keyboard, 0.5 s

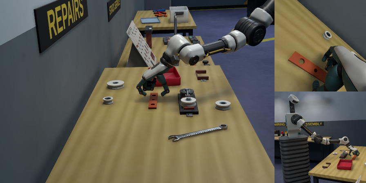R 40 513 1391, 0 100 0, -100 0 6, 37, tips 16 9 111, 16 79 109, 7 43 74, -10 40 66, -22 39 59. Base. Camera 534, -1 33 94, 100 4 0

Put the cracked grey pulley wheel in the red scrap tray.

> d30 r67 s1 k8 e7 j3 x5 thumb -1 2 -1
